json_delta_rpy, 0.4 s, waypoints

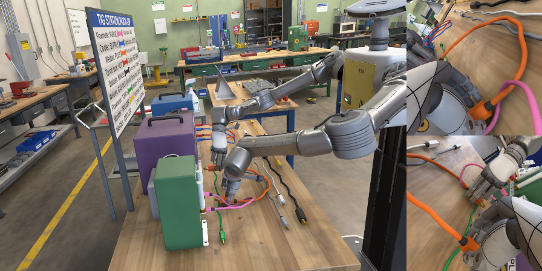R 710 -3 71, 26 -1 -97, 1 100 -1, 20, tips 16 32 134, 26 67 135, 7 69 135, -11 47 60. L 685 178 25, 26 -3 -97, 14 99 1, 29, tips 15 -26 134, 26 -72 135, 6 -71 135, -11 -43 71. Base. Camera 774 1116 650, -1 -93 -36, -99 5 -9

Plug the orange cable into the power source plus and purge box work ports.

{"right": {"position": {"x": 0.0, "y": 0.4, "z": 0.3}, "grip": 0.05, "thumb": {"thumb_x": -2.0, "thumb_y": 27.0, "thumb_z": -10.0}, "index": {"index_x": -2.1, "index_y": -11.8, "index_z": -4.0}, "middle": {"middle_x": -1.3, "middle_y": -11.2, "middle_z": -4.4}, "ring": {"ring_x": 0.0, "ring_y": 0.1, "ring_z": 0.0}}, "left": {"position": {"x": -2.4, "y": 0.5, "z": -1.3}, "rotation": {"roll": -0.4, "pitch": 0.6, "yaw": 0.4}, "grip": 0.24, "thumb": {"thumb_x": -0.6, "thumb_y": 2.6, "thumb_z": 0.2}, "index": {"index_x": 0.0, "index_y": 6.4, "index_z": 0.0}, "middle": {"middle_x": 0.0, "middle_y": 6.5, "middle_z": 0.0}, "ring": {"ring_x": 0.2, "ring_y": 0.0, "ring_z": -0.8}}, "base": {"forward": -0.1, "left": -0.2, "turn_left": 0.0}}
